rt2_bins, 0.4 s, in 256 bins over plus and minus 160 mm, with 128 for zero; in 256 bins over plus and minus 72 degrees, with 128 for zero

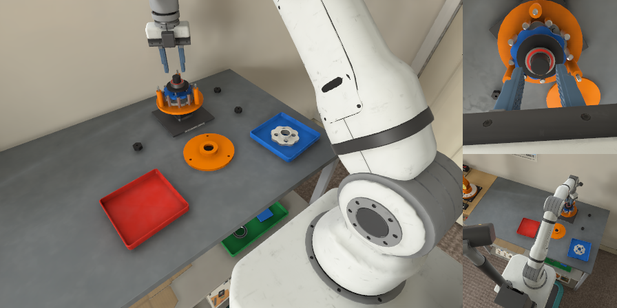R 705 -13 182, 0 0 -100, -50 -87 0, 37. Base. Camera 44 282 541, 55 -43 -72, -61 -80 0

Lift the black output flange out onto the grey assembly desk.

0 129 128 111 128 128 132 169 128 128 128
